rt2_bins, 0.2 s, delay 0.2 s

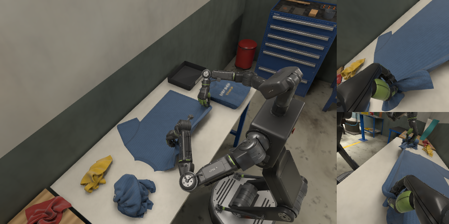R 496 -213 80, -34 -3 -94, -2 100 -3, 3, tips 16 40 123, 21 59 125, 4 58 125, -13 54 121, -27 55 109. L 462 227 130, -21 -1 -98, -97 -9 21, 2, tips 16 -41 123, 20 -58 125, 4 -57 125, -12 -53 122, -27 -55 109. Base. Camera -52 883 1294, 45 -52 -73, -80 -60 -6

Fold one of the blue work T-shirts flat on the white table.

0 118 128 128 128 129 128 255 128 128 128 128 128 128 128 128 128 128 128 128 128 128 128 119 128 128 128 128 128 255 128 128 128 128 128 128 128 128 128 128 128 128 128 128 128 137 128 128
